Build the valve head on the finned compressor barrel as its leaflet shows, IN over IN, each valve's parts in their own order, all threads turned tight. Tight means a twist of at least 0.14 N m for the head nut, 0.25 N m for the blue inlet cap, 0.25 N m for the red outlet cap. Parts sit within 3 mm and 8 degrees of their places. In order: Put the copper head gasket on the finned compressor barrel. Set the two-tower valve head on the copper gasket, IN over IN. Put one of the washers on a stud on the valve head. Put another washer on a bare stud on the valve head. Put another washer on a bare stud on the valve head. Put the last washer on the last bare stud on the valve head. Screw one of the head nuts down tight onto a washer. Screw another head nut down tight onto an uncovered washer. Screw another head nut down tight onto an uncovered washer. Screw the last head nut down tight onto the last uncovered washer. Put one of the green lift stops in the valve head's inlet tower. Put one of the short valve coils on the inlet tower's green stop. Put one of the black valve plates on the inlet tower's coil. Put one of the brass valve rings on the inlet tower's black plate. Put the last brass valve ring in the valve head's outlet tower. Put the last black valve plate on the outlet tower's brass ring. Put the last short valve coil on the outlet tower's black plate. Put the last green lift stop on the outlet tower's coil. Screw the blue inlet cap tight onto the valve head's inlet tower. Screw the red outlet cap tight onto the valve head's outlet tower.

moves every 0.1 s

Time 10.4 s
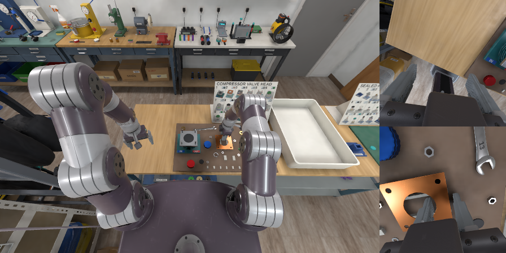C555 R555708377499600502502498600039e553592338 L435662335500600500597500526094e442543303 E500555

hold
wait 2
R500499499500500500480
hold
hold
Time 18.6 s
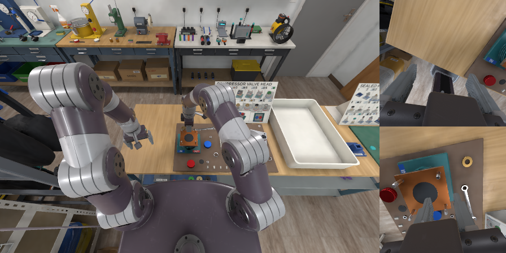C555 R496677374499600502502498600039e517572326 L435662336500600500596500526094e442543303 E500555

R512500499500500500511
R524501499
R537502498500501500500
R547503499500502500500
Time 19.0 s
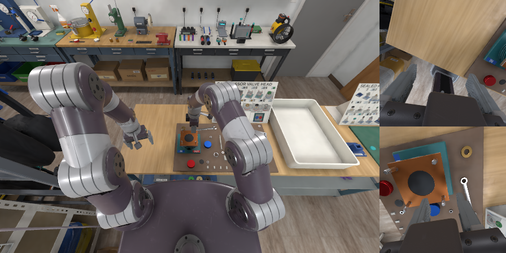C555 R503678374499600502502498600050e523571327 L435662335500600500597500526094e443543303 E500555

R552503499500503500500
R554503498499504500500
R555503498499504500500
R555504499500504499500
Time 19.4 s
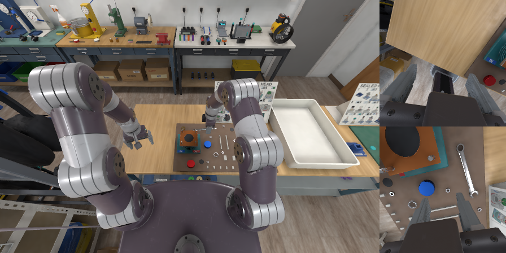C555 R529680373498600501508500600050e536569328 L435662335500600500597500526094e442543303 E500555

R554504499500504499500
R555503499500505499500
R555503499500505499500
R554504499500504499500
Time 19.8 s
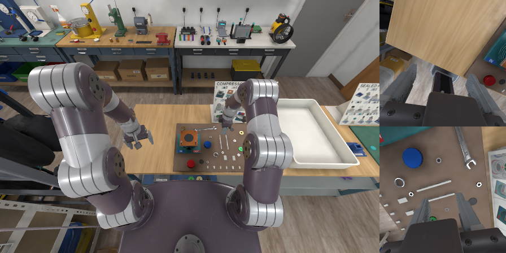C555 R553682373499600501515500599050e550570329 L435662335500600500597500526094e442543303 E500555

R555504499500504499500
R554503499500505499500
R554503499500505499500
R553503499500504499500
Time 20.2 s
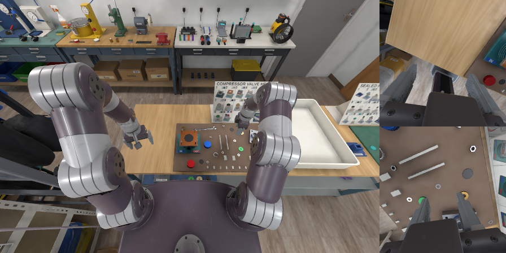C555 R574683373499600500521500598050e565574329 L435662335500600500597500526094e442543303 E500555

R554503500500504499500
R555504500500504499500
R554504499500503499500
R551503500500502499500
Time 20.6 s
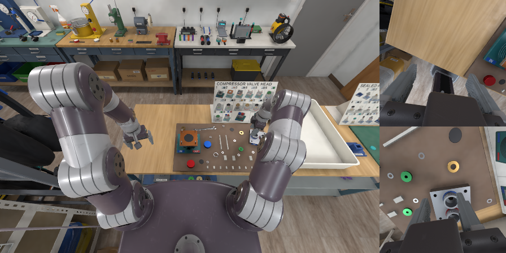C555 R601686373499600500527501596050e578581327 L435662335500600500597500526094e442543303 E500555

R541502499
R530501499
R516500500
L499500499
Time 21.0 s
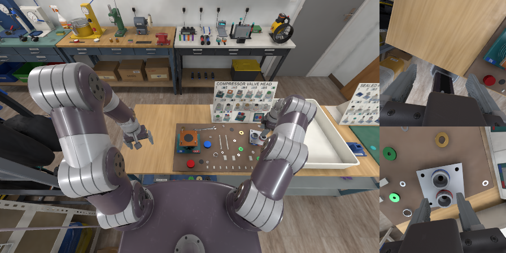C555 R614687373499600499527501596050e585587326 L435662335500600500596500526094e442543303 E500555

hold
hold
hold
hold
R498499499
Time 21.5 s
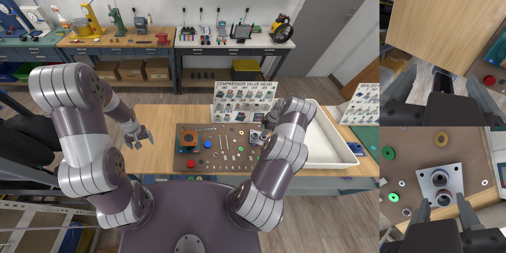C555 R614687373500600499527501596050e585587326 L435662336500600500596500526094e442543303 E500555

hold
R498498500500501500500
hold
R499499499
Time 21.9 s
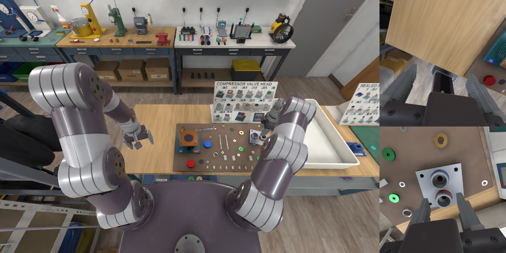C555 R614687373500600499528501596050e585587326 L435662336500600500597500526094e442543303 E500555

hold
R500503498
R500511498
R500517498501500499500
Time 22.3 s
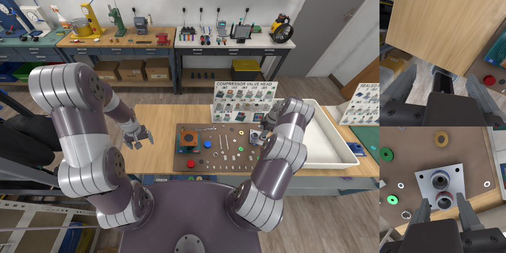C555 R614690373500600499528501596050e585589327 L435662336500600500597500526094e442543303 E500555

R500518498
R500518497
R500516498
R499515499
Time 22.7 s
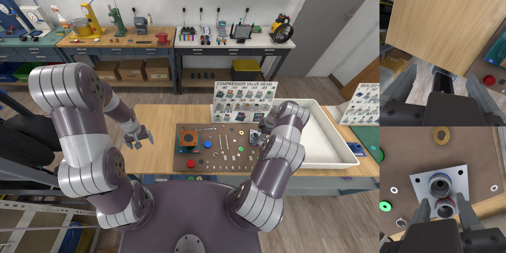C555 R614699373500600500528500596050e586595327 L435662335500600500597500526094e442543303 E500555

R499512499
R499509499
R500506499
R499503499
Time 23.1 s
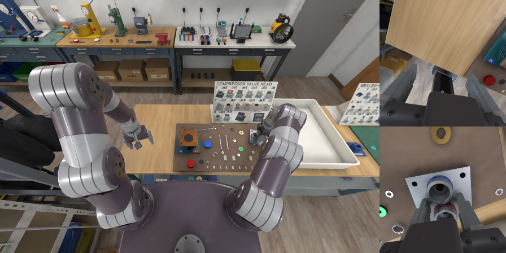C555 R614703372500600500528500596050e587599328 L435662335500600500597500526094e442543303 E500555

hold
hold
hold
R500499499500500500460
R500499499500500500460
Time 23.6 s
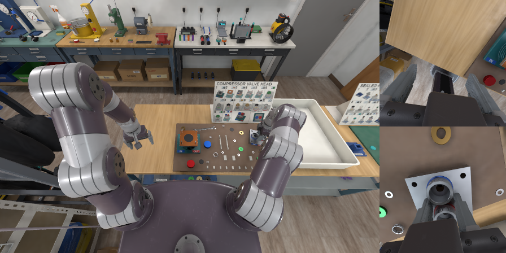C555 R614703372500600500528500596032e587599328 L435662336500600500597500526094e442543303 E500555

R499499499500500500460
hold
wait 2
R493492499
R485485498500499500500
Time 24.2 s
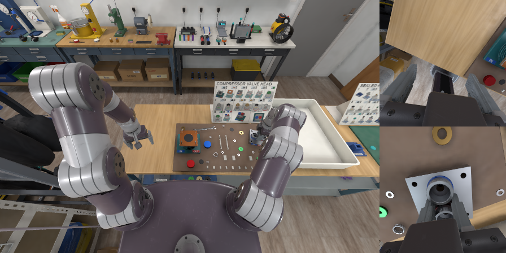C555 R613703372500600500528500596032e586598328 L435662335500600499597500526094e442543303 E500555

R473478498501498499500
R462475495500497500500
R455476495500496500500
R452479495500495500500
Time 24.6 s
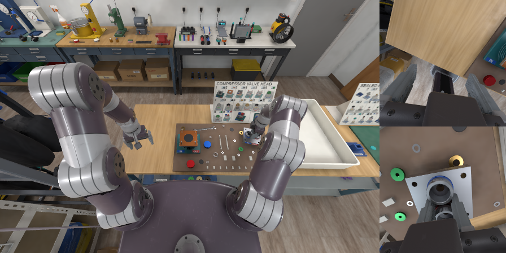C555 R598694371501600501524499597032e577585328 L435662335500600499596500526094e442543303 E500555

R451482495499495500500
R451482495499495500500e472477503 Le500501500
R451482495499494501500
R451481495500494501500
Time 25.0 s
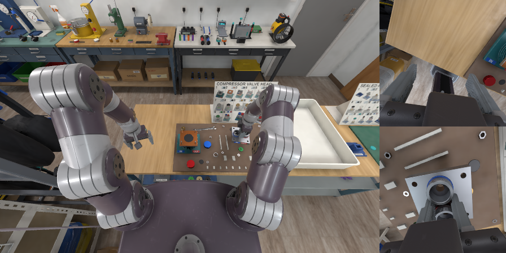C555 R579689369501600500517500599032e564574329 L435662335500600499596500526094e442543302 E500555

R451481495500494500500
R450482495500494500500
R450482495500494500500
R451482496499495500500
